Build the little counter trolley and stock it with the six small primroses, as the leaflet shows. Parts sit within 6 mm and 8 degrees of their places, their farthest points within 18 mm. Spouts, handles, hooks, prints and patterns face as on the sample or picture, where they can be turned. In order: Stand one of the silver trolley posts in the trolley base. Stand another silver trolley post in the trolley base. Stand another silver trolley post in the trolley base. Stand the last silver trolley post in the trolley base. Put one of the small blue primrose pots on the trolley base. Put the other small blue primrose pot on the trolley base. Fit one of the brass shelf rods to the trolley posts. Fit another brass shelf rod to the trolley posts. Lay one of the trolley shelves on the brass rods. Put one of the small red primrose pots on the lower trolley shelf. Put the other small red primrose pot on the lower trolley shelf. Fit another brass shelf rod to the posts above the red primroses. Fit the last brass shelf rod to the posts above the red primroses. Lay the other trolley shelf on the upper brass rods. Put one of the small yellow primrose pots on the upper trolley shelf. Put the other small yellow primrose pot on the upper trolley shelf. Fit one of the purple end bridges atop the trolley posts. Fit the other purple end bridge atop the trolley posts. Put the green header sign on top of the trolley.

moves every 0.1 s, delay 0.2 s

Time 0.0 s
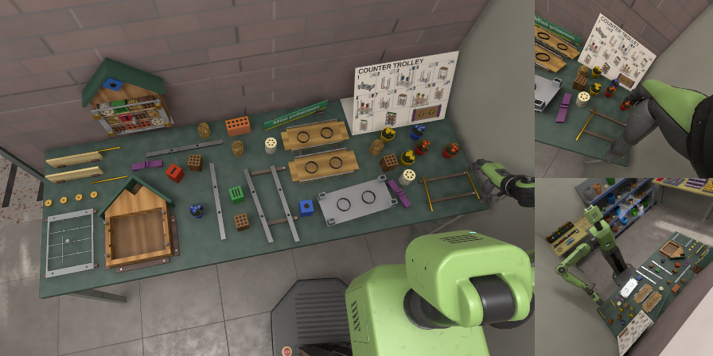C567 R672777362500600500495500600096t515488623i521606624m504606625r487607622e688670296

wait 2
Ri501500500r500489501
Ri502500500m501500500r500458494
Ri502500500m502500500r502437467
Rm502500500r503451448
Rr502479458
Rr501497480
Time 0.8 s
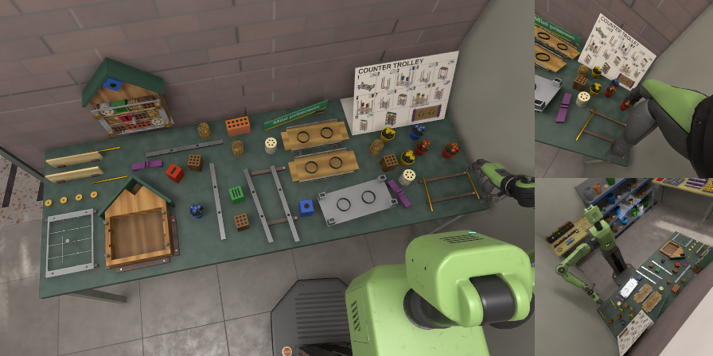C567 R672777362500600500495500600096t515488623i523605624m505606625r488561613e688670296

Rr500499493
Rr500500495
B500500503
B499500509
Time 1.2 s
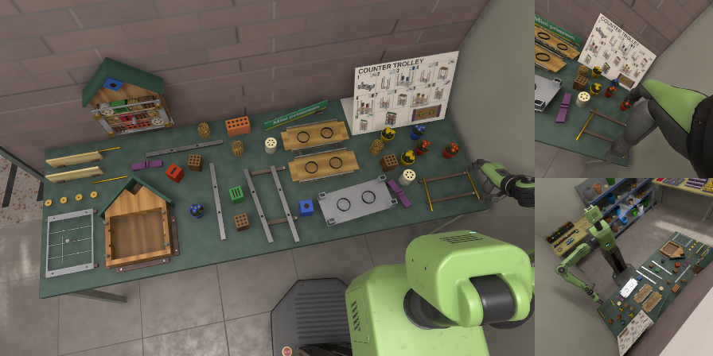C567 R672777362500600500495500600096t515488623i523606624m506606625r490540570e688670296

B497500519
B495500529
R499499500 B494500539
R498499500 B493500547
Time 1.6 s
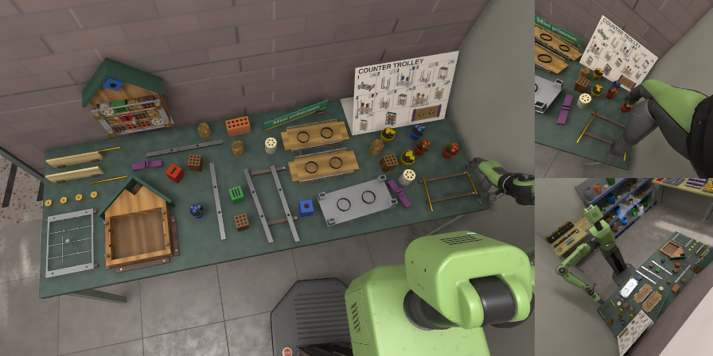C567 R668777365500600500491500600096t515488623i523606624m506606625r490540566e685670301

B492500555
B491499562
B490499568
R499499500 B489499572
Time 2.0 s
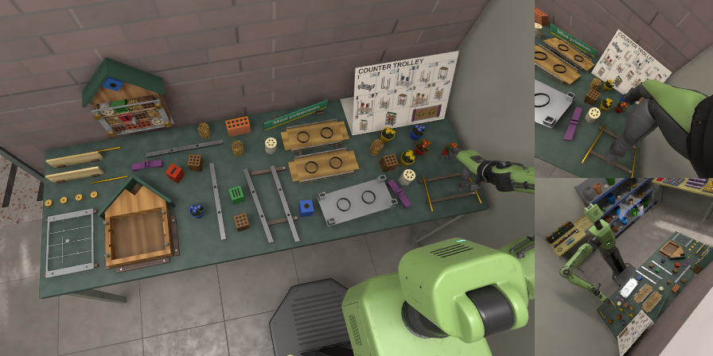C567 R650777375500600500476500597096t515488623i523606624m506606625r490540566e675670316

B489499576
B489499579
B488499581
B488499582
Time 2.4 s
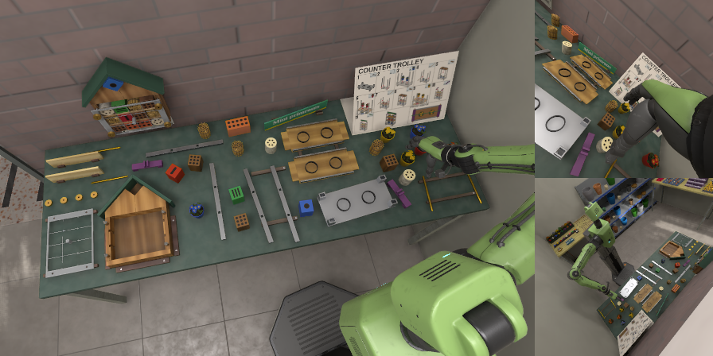C567 R620776386500600500456500590096t515488623i523606624m506606625r490540566e658670334

B488499582
B488499581
B488499577
B489499573
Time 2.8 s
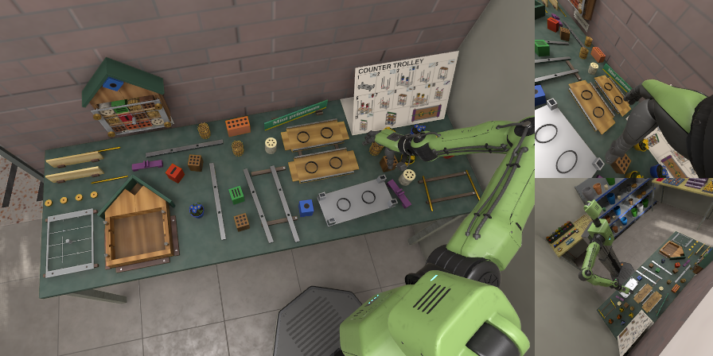C567 R586776390500600500435500576096t515488623i523606624m506606625r490540566e635670348

B490499568
B491499562
R500500500 B492499556
B493499548
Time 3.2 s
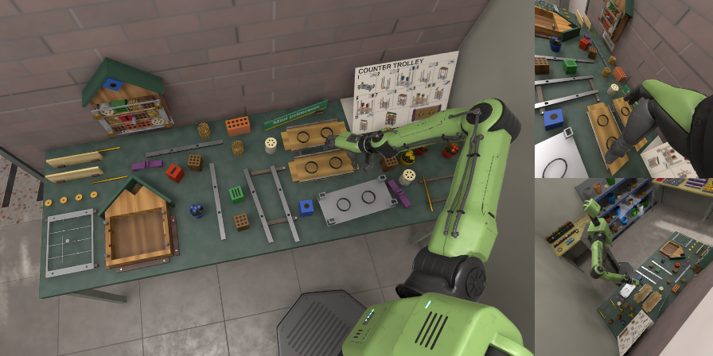C567 R559776387500600500422500562096t515488623i523606624m506606625r490540566e619670355

B494499540
R501500500 B495500531
B497500521
B499500512
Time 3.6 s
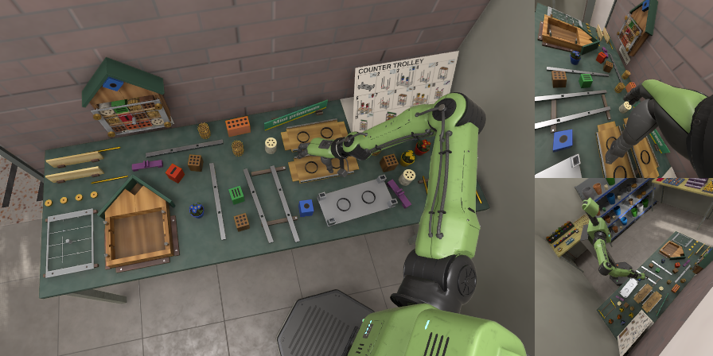C567 R537776381500600500413500549096t515488623i523606624m506606625r490540566e600670358

R501500501 B502500504
B508500502
B517500503
B527500505
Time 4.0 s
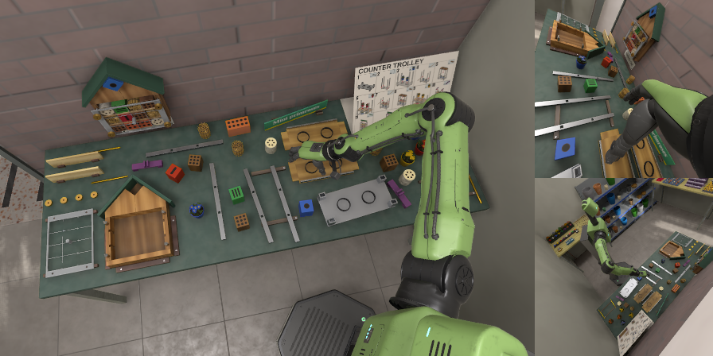C567 R533777380500600500411500546096t515488623i523606624m506606625r490540566e597670359

B536500508
B545500510
B552500511
B558501512
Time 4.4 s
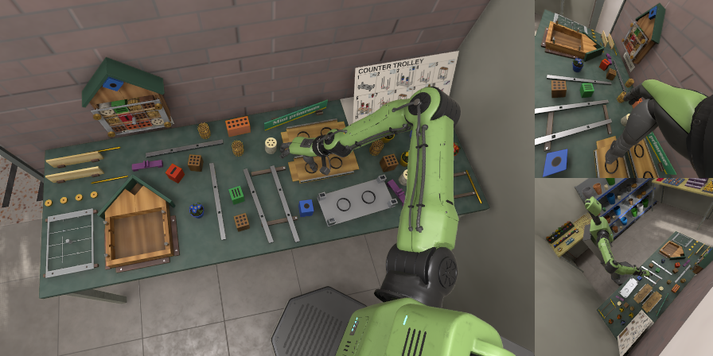C567 R521776385500600500411500545096t515488623i523606624m506606625r490540566e582670366

B563501513
B567501512
B569501511
B570501512
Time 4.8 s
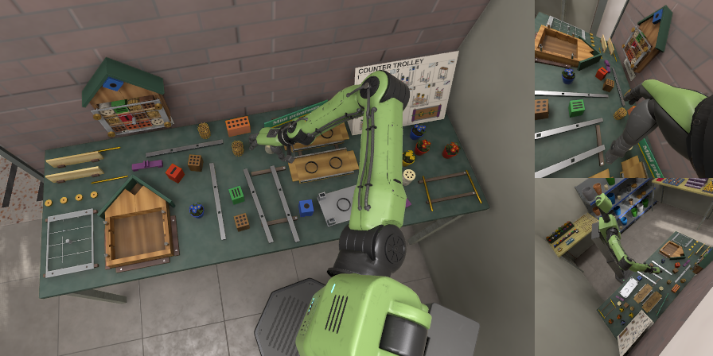C567 R496776393500600500409500542096t515488623i523606624m506606625r490540566e561670375

B569501511
B567501511
B564500511
B560500509
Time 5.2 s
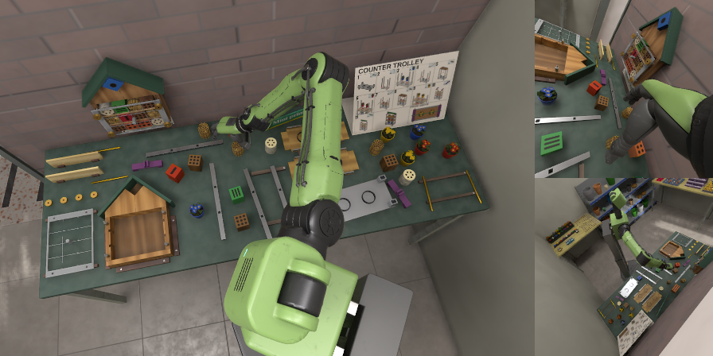C567 R459777405500600500408500539096t515488623i523606624m506606625r490540566e522670391

B553500510
B546500510
B538500507
B529500505
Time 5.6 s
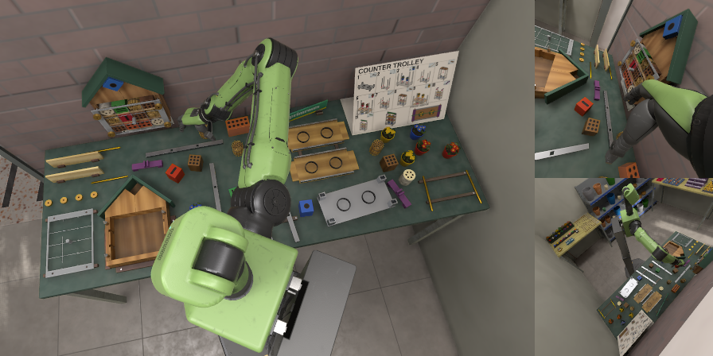C567 R432777412500600500407500536096t515488623i523606624m506606625r490540566e496670400

B519500504
B510500502
hold
hold
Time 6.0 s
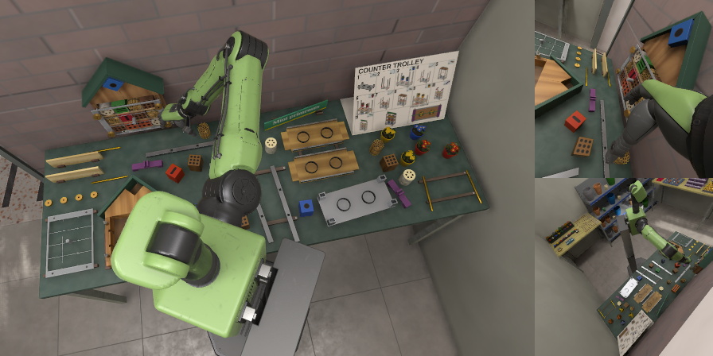C567 R419777415500600500406500535096t515488623i523606624m506606625r490540566e486670403

hold
hold
hold
hold
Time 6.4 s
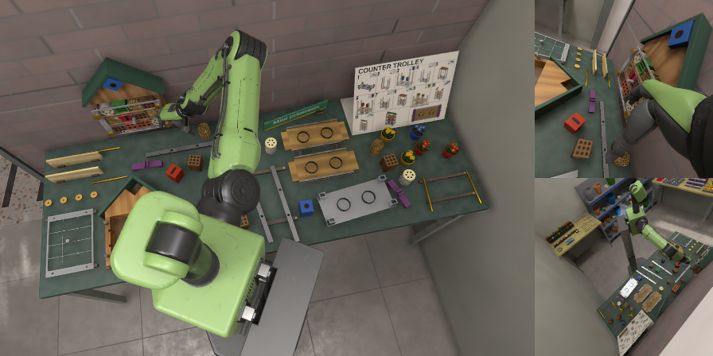C567 R420777415500600500406500535096t515488623i523606624m506606625r490540566e486670403

hold
R501500499t500501500i500498501m500499500
R504502498500502500500t500509501i500488501m500491500
R507505497500504501500t500512501i500486501m500488500
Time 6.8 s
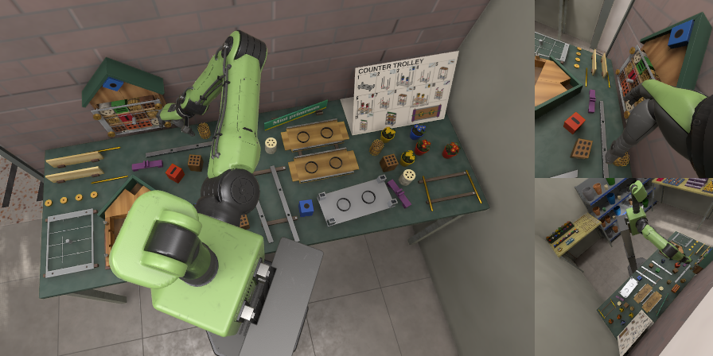C567 R420777415500600500406500535096t515488623i523605624m506606625r490540566e486670403

R513510496500508501500t500514501i501489500m500488500
R520513494499512502500t500511500i501490500m500488500
R525516492499515502500t500511500i500489500m500488500
R527516491499518502500t500513500i500489500m500488500
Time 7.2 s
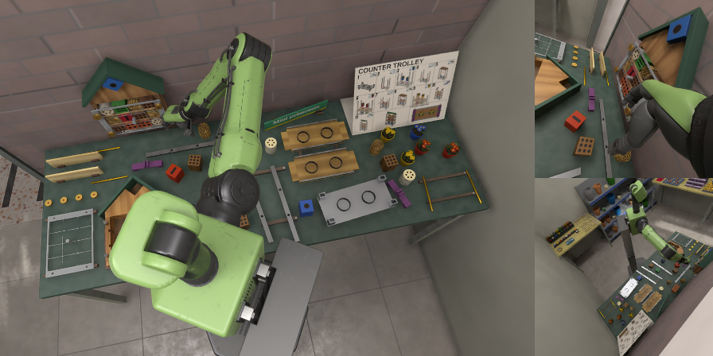C567 R424780414499600500410499543075t515502625i524591626m506593625r490540566e493675402

R527515490499519502500t500512500i500489500m500488500
R526514490499519502500t500511500i500488500m500488500
R525513491499518502500t500509500i500494500m500493500
R524512491499518501500t500502500i500496500m500495500
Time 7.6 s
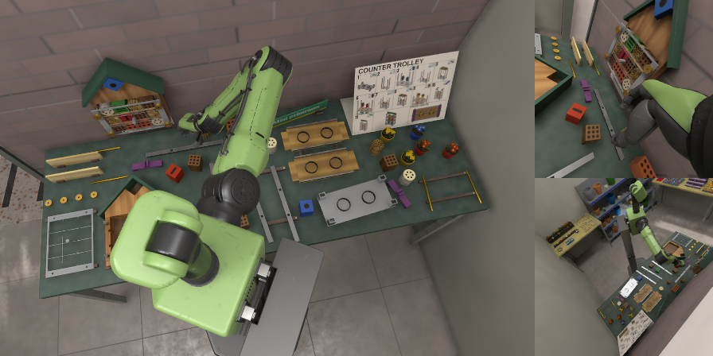C567 R435786410495600499424497565045t515517624i524576626m506577625r490540566e507686399

R524511491499518501500t500503500i500498500m500497500
R524510491499519500500t500503499i500496499m500498499
R523510490499519500500t501514497i499492498m500493498r500501498
R522510490499518500500t500504499i500498499m500498499r500500499
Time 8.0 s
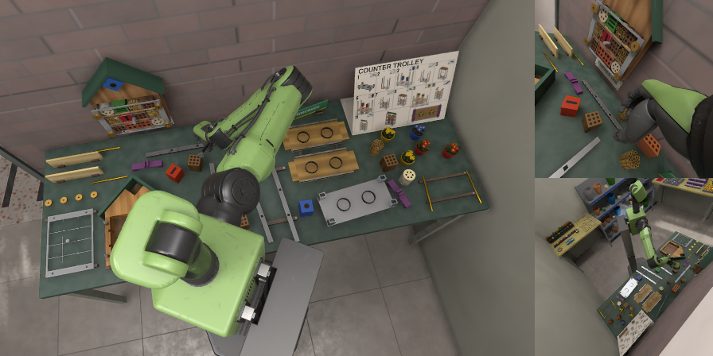C567 R445792406493600499445497583032t515522625i524570626m506570625r490540566e519696392

R521510490498518500500t500498501i500503501m500501501r500500501
R521510490498519500500r500500501
R521509490498519500500t500496501
R520509490498519500500
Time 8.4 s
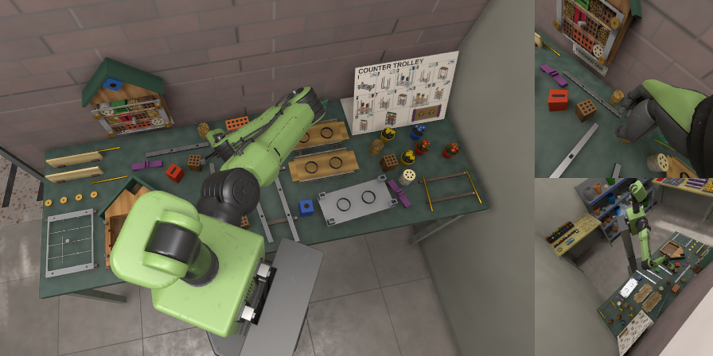C567 R455796401492600499470498595026t515527624i524568625m506568625r490540566e527707384

R520510489499518499500
R519510488498518499500
R518510488498519499500
R518510488498519499500
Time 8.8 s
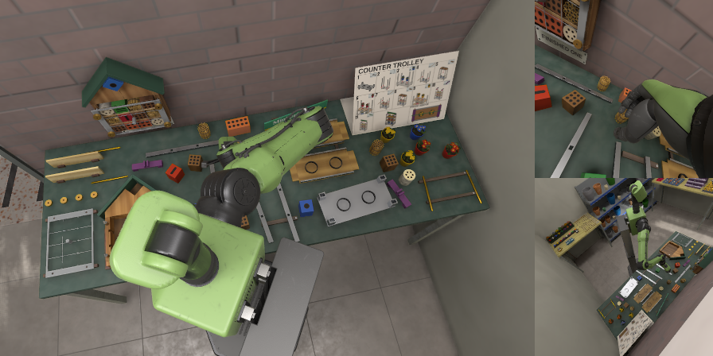C567 R463800397492600499497501600030t515525624i524569626m506569625r490540566e533715375

R518510488498518499500
R517510488498518499500
R516511487499519499500
R515511486499519498500
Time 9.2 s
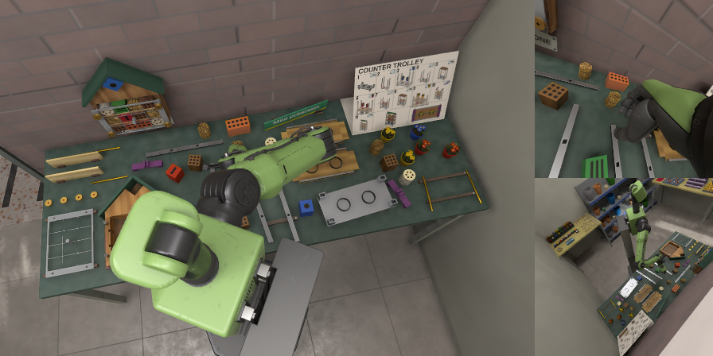C567 R470804392493600499521503598030t515525624i524569626m506569625r490540566e535722368

R515511485499518498500
R514511485499518498500
R514512484499518498500
R512512483499519498500
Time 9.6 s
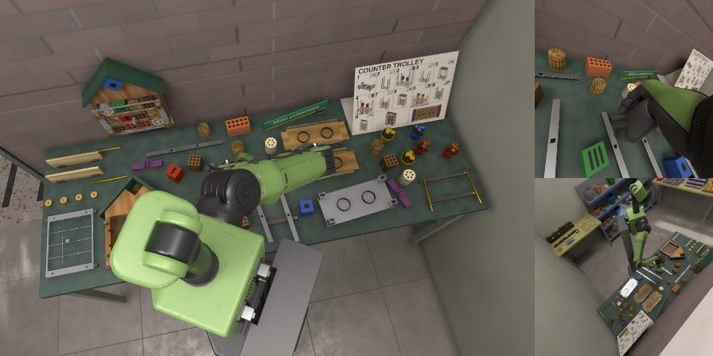C567 R477809385494600498551504586030t515525624i524569626m506569625r490540566e535732356

R512512483499519497500
R511512483499518497500
R510512482499518497500
R510512482500518496500
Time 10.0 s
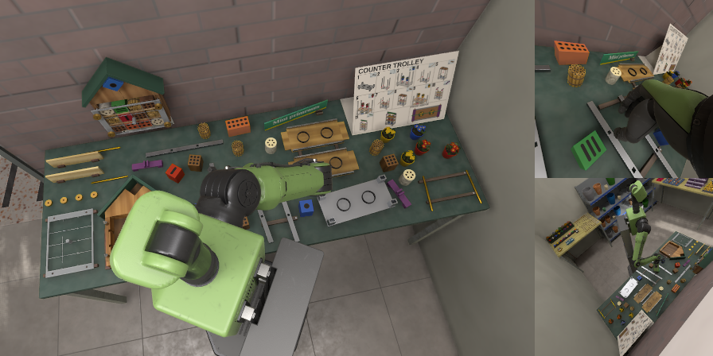C567 R483814378497600498573503569030t515525624i524569626m506569625r490540566e533739347

R509512482500518496500
R507511482500517496500
R505509485500514496500
R504507489501511496500
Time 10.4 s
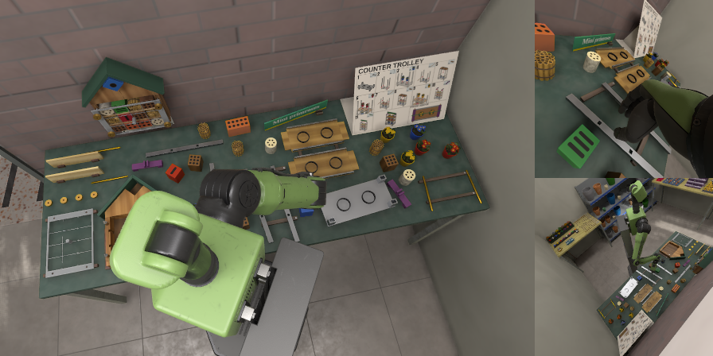C567 R487819371501600498587500550030t515525624i524569626m506569625r490540566e530744341

R503505492501508498500
R502504495500505499500
R500502497500502499500
R500500499
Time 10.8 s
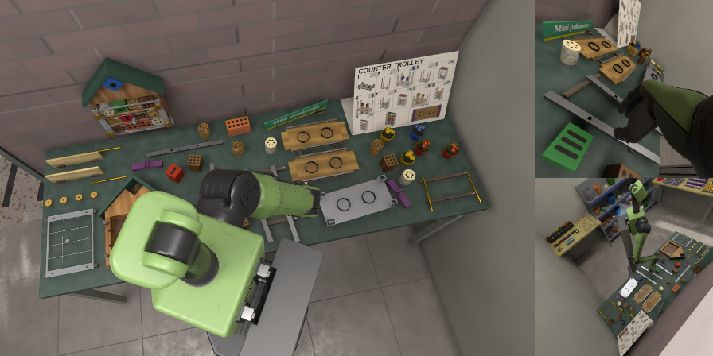C567 R489822366506600499594495533030t515524624i524569626m506569625r490540566e526748337

hold
hold
hold
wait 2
R500505500
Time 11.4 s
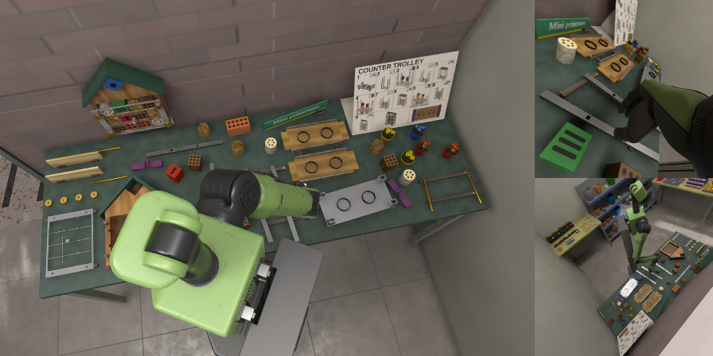C567 R489822365507600498595494532030t515524624i524569626m506569625r490540566e526749336

R501511500499500501500
R502519500
R503524501498500501500
R503524500498500501500
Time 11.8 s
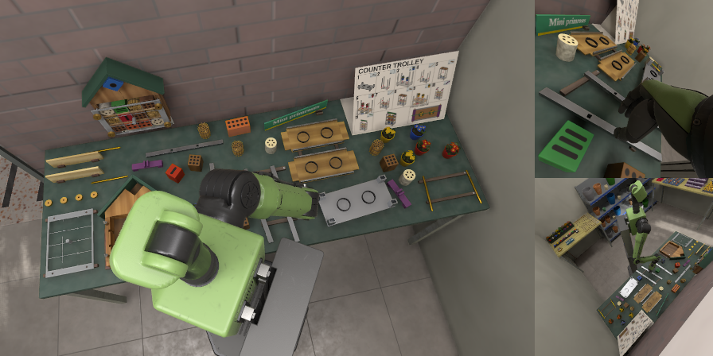C567 R489827365506600497595495532030t515524624i524569626m506569625r490540566e525749336

R502521500499501502500
R501517500
R500514500499500501500
R500511500499500501500
